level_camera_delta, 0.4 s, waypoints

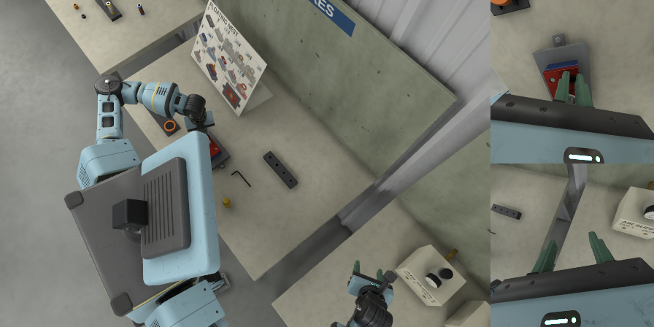R 327 1114 82, 24 76 60, 93 0 -37, 58. L -230 1314 652, 0 100 -1, 97 0 25, 12. Base. Camera 1390, -4 93 36, 100 4 0

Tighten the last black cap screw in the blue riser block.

R500500500 L500501500500605499488 B500500500
